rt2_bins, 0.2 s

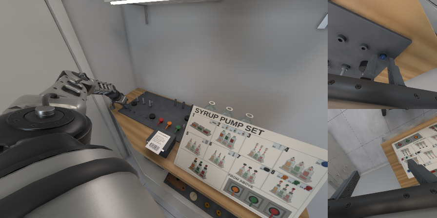R 371 -284 432, 0 0 -100, 0 100 0, 110. L 366 733 34, 39 18 -90, -42 91 0, 24. Base. Head 44 40. Camera 101 60 548, 55 54 -64, 70 -71 0

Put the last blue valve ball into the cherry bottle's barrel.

0 128 128 128 128 128 128 0 128 128 125 128 128 128 198 128 128 128 128 128
